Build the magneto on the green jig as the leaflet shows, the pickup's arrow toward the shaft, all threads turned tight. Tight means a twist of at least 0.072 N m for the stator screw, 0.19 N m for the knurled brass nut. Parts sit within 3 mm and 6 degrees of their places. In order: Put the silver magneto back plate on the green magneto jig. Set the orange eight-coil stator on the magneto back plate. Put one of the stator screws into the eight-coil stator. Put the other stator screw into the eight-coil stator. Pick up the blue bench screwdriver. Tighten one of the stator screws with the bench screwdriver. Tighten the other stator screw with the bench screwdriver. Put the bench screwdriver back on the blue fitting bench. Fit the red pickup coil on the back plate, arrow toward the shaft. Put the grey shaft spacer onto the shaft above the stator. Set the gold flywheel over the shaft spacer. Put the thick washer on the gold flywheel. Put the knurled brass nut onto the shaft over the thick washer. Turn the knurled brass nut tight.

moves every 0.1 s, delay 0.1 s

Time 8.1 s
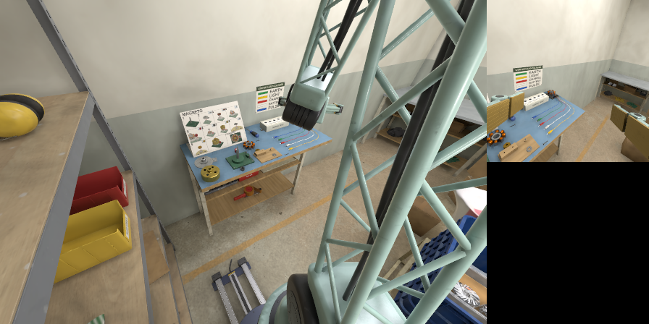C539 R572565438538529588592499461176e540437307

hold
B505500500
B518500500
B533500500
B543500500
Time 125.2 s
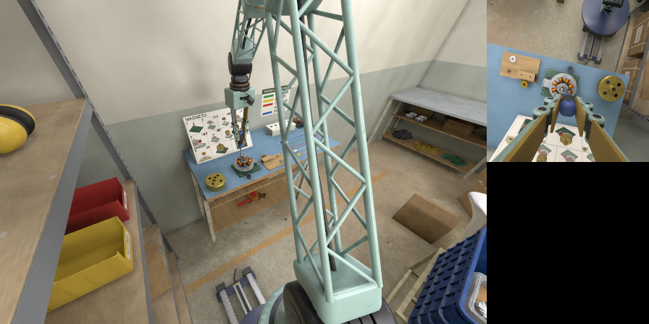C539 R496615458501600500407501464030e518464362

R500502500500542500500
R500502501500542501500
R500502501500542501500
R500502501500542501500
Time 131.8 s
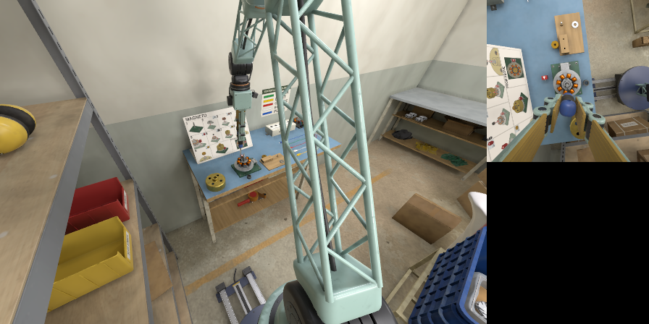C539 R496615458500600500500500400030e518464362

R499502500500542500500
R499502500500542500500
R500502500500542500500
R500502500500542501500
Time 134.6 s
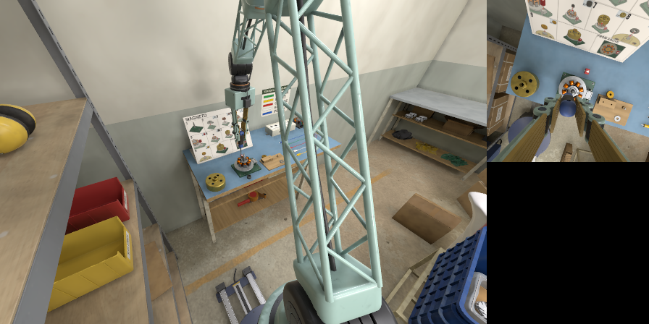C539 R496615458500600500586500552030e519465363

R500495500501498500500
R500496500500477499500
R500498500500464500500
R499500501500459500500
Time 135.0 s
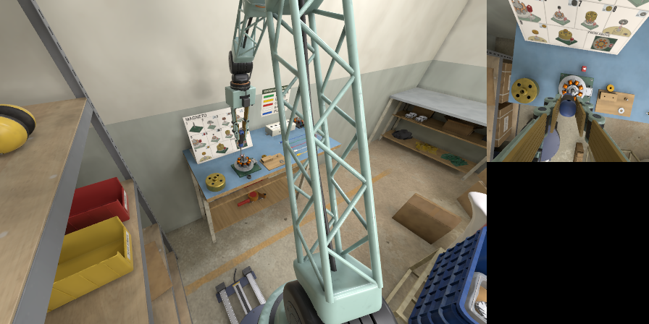C539 R496614458500600500579500562030e518464362

R500499500500459500500
R499500500500459500500
R499500500500459500500
R500500500500459500500
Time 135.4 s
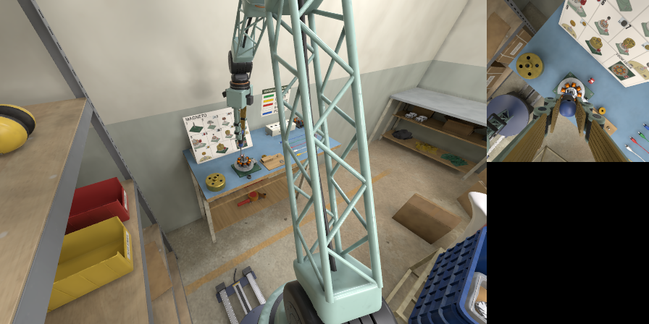C539 R496614458500600500530500596030e518464362

R500500500500459500500
R500500500500459500500
R499499500500459500500
R499499499500459500500
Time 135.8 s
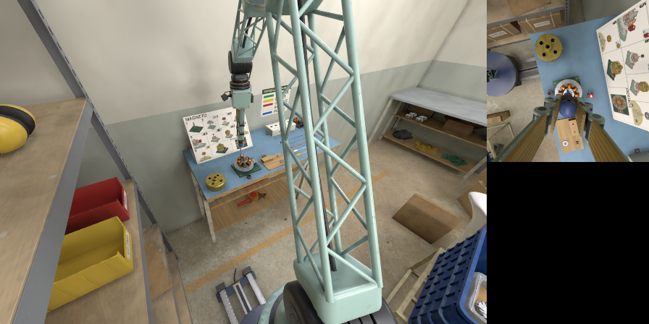C539 R496614458500600500470500595030e518464362

R500500499500458500500
R500500500500458500500
R500500500500459500500
R500499500500459500500
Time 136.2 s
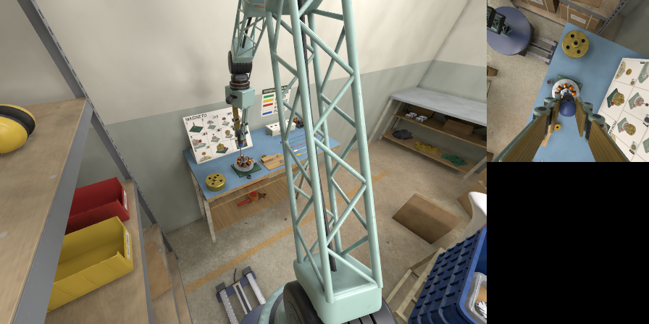C539 R496614458500600500416500555030e518464362

R500500500500459500500
R500500499500459500500
R500500499500459500500
R500499499500458500500
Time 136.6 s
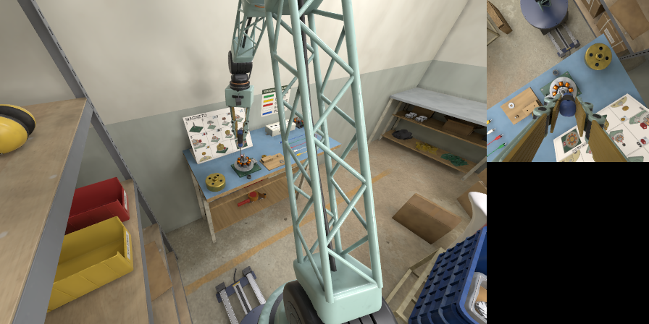C539 R496614458500600500400500505030e518464362

R501499500500458500500
R501500500500459500500
R501500500500459500500
R500500500500459500500
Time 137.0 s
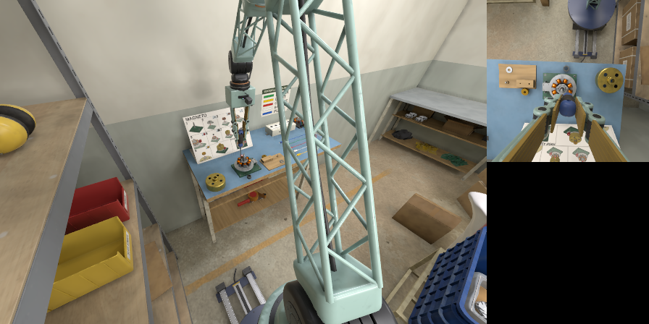C539 R496614458500600500420499441030e519464362

R500500500500459499500
R500500500501458500500
R500500500501458500500
R501499500500459500500
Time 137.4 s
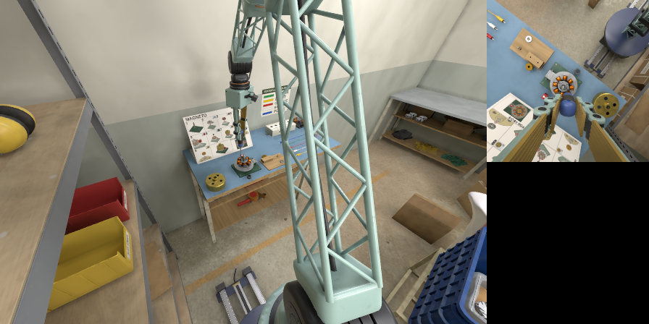C539 R496614458500600500461500408030e519464361

R500499500500459500500
R500500500500459500500
R501500500500459500500
R501500500500464500500
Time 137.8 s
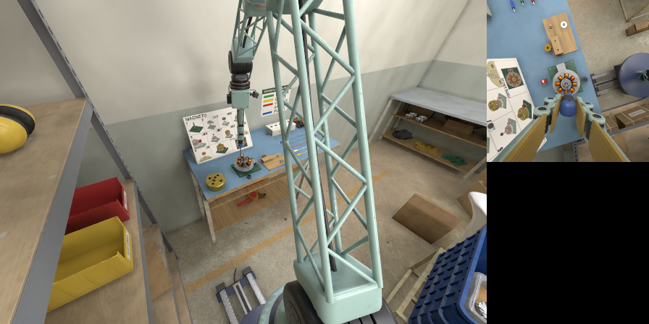C539 R496614458500600500528500404030e519464362

R500500500500479500500
R499501500500493500500
R500504500
R500505500
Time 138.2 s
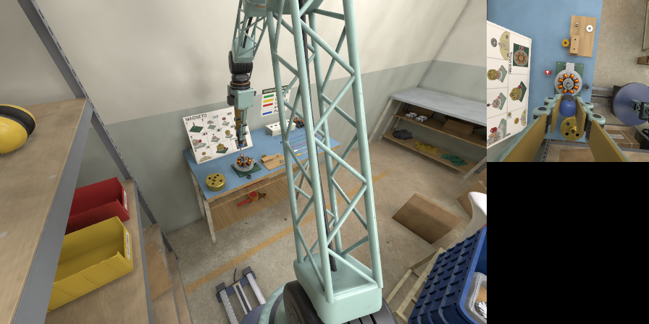C539 R496614458500600500545500411030e519464362

R500503500500500500500
hold
hold
R500501500500516500500
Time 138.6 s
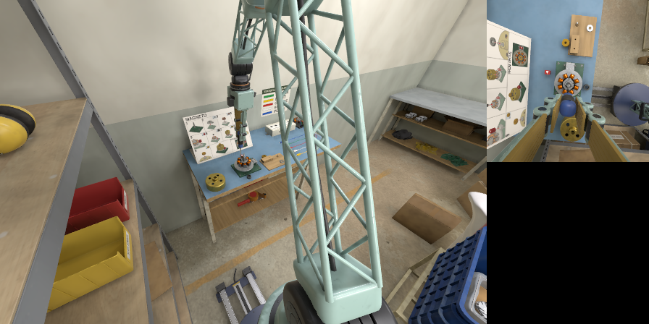C539 R496615458500600500545500411030e518464362

R500502500500533500500
R500502500500541500500
R500502500500542500500
R500502500500542500500
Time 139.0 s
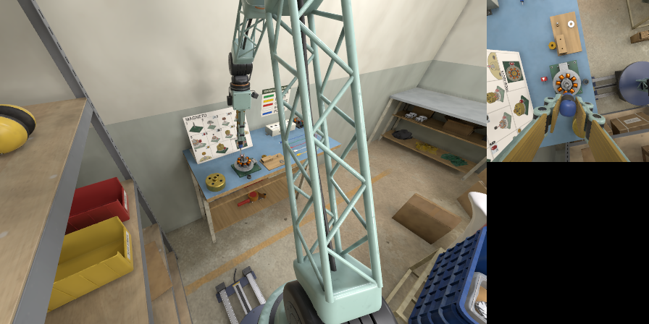C539 R496615458500600500494500400030e518464362

R499502500500542500500
R499502500500542500500
R499502500500542500500
R500502500500542500500
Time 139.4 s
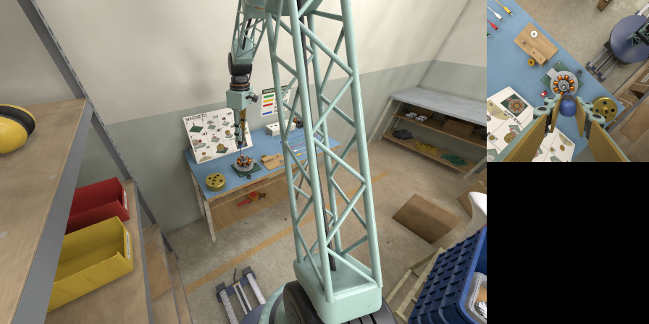C539 R496615458501600500438500422030e518464362

R500502500500542501500
R500502500500542501500
R500502500500542500500
R499502501500542500500
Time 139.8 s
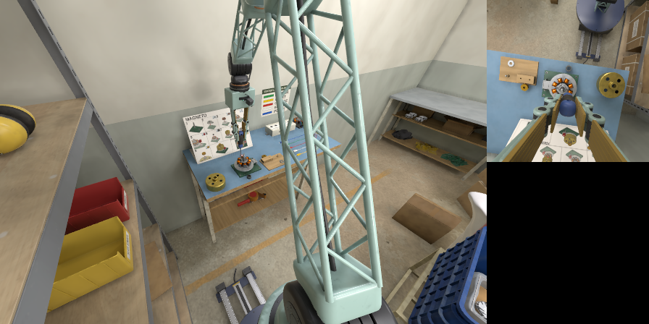C539 R496615458500600500407500464030e518464362

R500502501500542500500
R500502501500542501500
R501502500500542501500
R500502500500542501500
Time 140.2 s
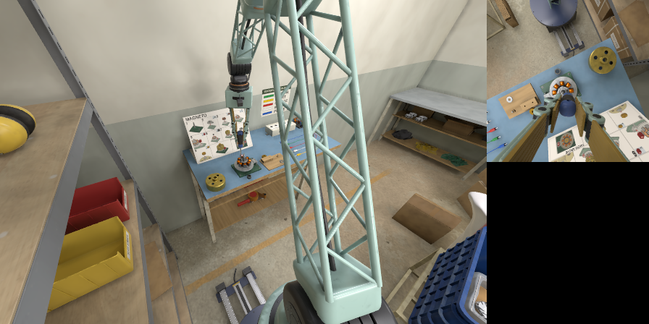C539 R496615458500600500403500524030e518465363

R500502500500542500500
R500502501500542500500
R500502501500541500500
R500502501500541501500
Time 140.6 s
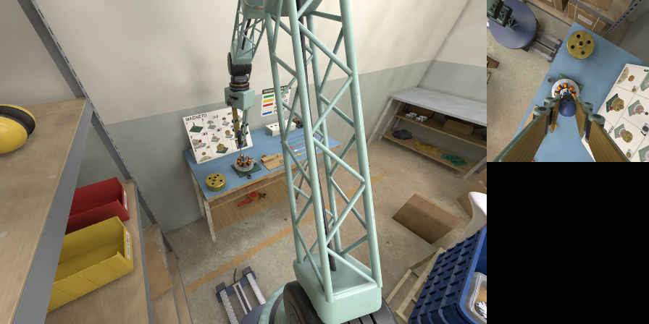C539 R496615458501600500434500575030e518465363

R500502501500542501500
R500502500501542500500
R500502500501542500500
R500502501500542500500
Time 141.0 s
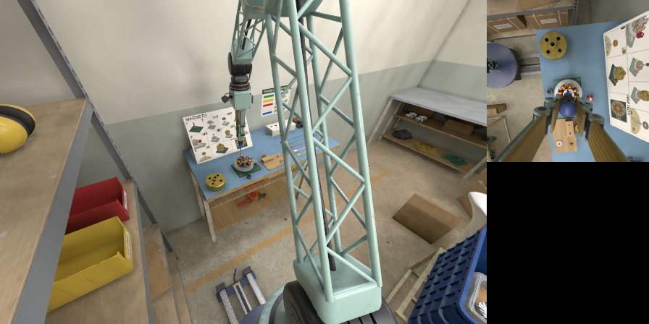C539 R496615458501600500488500599030e518465362

R501502501500542501500
R501502501500542501500
R501502500501542500500
R500502501500542500500
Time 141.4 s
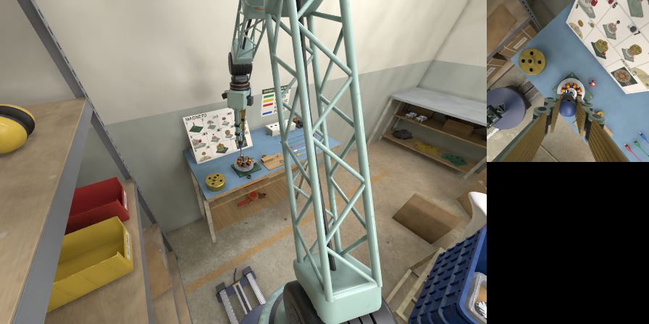C539 R496615458500600500554500584030e518465363

R500502500500542500500
R500501500501541500500
R500499500501528500500
R500496501
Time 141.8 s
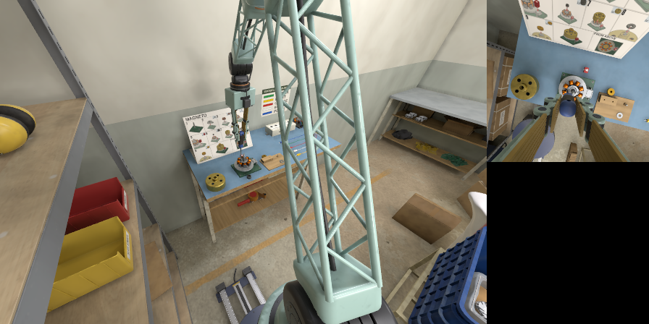C539 R496615458500600500588500547030e518465363

R500495501500488500500
R500496500501470500500
R500499500500461500500
R500500500500459500500
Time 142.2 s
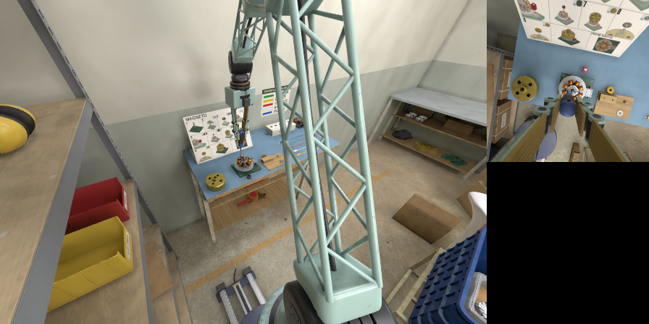C539 R496614458500600500575500566030e519464362

R499500500500459500500
R499500500500459500500
R500499500500459500500
R500499500500459500500
